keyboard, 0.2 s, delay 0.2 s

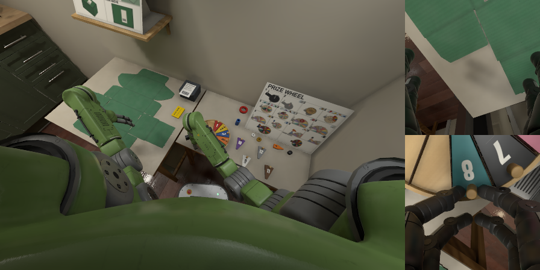R -36 744 303, 1 100 2, 39 2 -92, 13, tips 18 -15 146, 18 13 147, -18 10 144, -18 -8 144. L -454 648 341, 0 100 0, 81 0 58, 126, tips 18 74 147, 18 -74 147, -18 -74 147, -18 74 147. Base. Camera 794, 0 90 43, 100 0 0

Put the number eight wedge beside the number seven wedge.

R> d11 r22 e5 z18 index 0 -1 0 middle 0 2 0 ring 0 -2 0
